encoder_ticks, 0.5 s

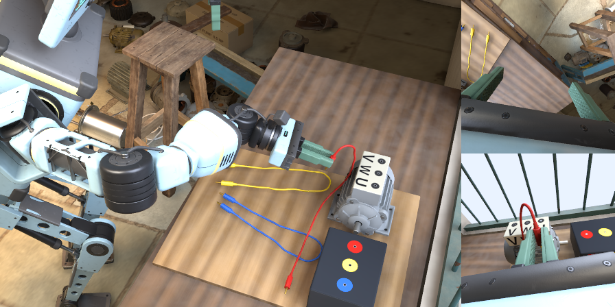R joints 148 47 -119 100 24 -66 -81, 730 -349 220, 90 -34 -26, -35 -94 0, 11. L joints 160 15 -91 73 -60 107 -118, 517 67 345, 0 0 -100, 0 100 0, 110. Torso joints 266. Base. Camera 437 -1160 1096, 7 69 -72, 99 -10 0
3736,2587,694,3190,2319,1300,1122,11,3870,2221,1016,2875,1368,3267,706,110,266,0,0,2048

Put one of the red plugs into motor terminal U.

3659,2548,703,3048,2157,1373,1200,0,3870,2221,1017,2875,1368,3267,706,110,266,0,0,2048
